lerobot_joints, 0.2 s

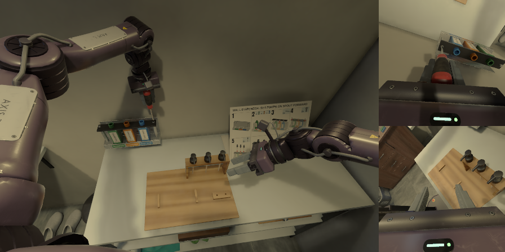R joints 103 45 -126 105 -23 33 -91, 447 -37 308, -16 73 -67, 91 -16 -38, 56. L joints 104 32 -116 51 -78 17 144, 642 349 345, 8 4 -100, -59 81 -2, 29. Torso joints 920. Base. Head 16 47. Camera 133 22 810, 65 19 -73, 28 -96 0
{"right_j1.pos": 103.1, "right_j2.pos": 45.1, "right_j3.pos": -125.8, "right_j4.pos": 104.9, "right_j5.pos": -22.8, "right_j6.pos": 33.2, "right_j7.pos": -90.8, "right_grip.pos": 51, "left_j1.pos": 103.6, "left_j2.pos": 32.4, "left_j3.pos": -116.4, "left_j4.pos": 50.8, "left_j5.pos": -78.4, "left_j6.pos": 17.4, "left_j7.pos": 144.5, "left_grip.pos": 26, "t1.pos": 919.7, "forward.pos": 0.0, "left.pos": 0.0, "turn_left.pos": 0.0, "pan.pos": 16.0, "tilt.pos": 47.0}

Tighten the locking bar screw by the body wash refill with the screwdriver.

{"right_j1.pos": 103.1, "right_j2.pos": 45.1, "right_j3.pos": -125.8, "right_j4.pos": 104.9, "right_j5.pos": -22.8, "right_j6.pos": 33.3, "right_j7.pos": -90.8, "right_grip.pos": 51, "left_j1.pos": 104.5, "left_j2.pos": 31.8, "left_j3.pos": -119.3, "left_j4.pos": 51.0, "left_j5.pos": -77.0, "left_j6.pos": 19.8, "left_j7.pos": 126.6, "left_grip.pos": 0, "t1.pos": 919.5, "forward.pos": 0.0, "left.pos": 0.0, "turn_left.pos": 0.0, "pan.pos": 16.0, "tilt.pos": 47.0}
